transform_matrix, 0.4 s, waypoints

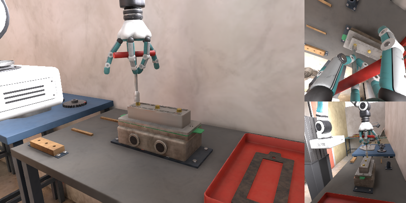R 464 -67 257, 0 0 -100, -49 -87 0, 4, tips 0 -10 147, 89 -29 145, 5 7 147, -6 8 147, -89 -29 145. Camera -114 -528 350, 79 55 -27, 56 -83 -4
matrix: 0.870 -0.493 -0.003 0.464 -0.493 -0.870 -0.001 -0.067 -0.002 0.002 -1.000 0.257; gripper: 0.004; thumb: 0.000 -0.010 0.147; index: 0.089 -0.029 0.145; middle: 0.005 0.007 0.147; ring: -0.006 0.008 0.147; little: -0.089 -0.029 0.145

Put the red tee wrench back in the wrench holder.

matrix: 0.993 -0.119 0.000 0.485 -0.119 -0.993 -0.003 -0.053 0.000 0.003 -1.000 0.277; gripper: 0.006; thumb: 0.000 0.011 0.132; middle: -0.006 -0.010 0.135; ring: 0.005 -0.007 0.134; little: -0.089 -0.028 0.145
